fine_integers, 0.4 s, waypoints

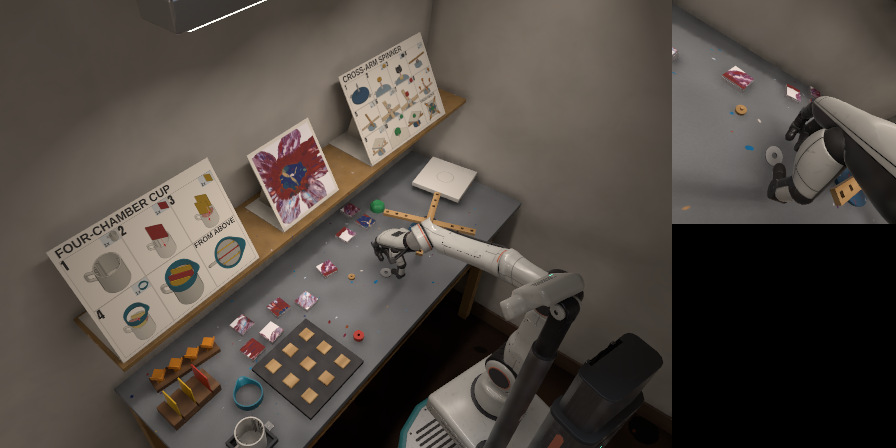R 565 65 831, 0 -1 -100, 100 0 0, 30, tips 23 31 157, 23 102 158, 9 62 106, -14 57 94, -30 55 84. Base. Camera -329 872 2202, 60 -40 -70, -55 -84 0
56507,6525,83130,22152,22165,-74,2996,2314,3083,15661,2286,10248,15779,913,6171,10555,-1433,5665,9373,-3030,5529,8447,0,0,0

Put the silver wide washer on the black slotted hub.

56520,6445,79742,22213,22172,-12,2982,2282,3166,15635,2274,10262,15783,910,6168,10563,-1441,5663,9385,-3025,5516,8458,-9,8,1
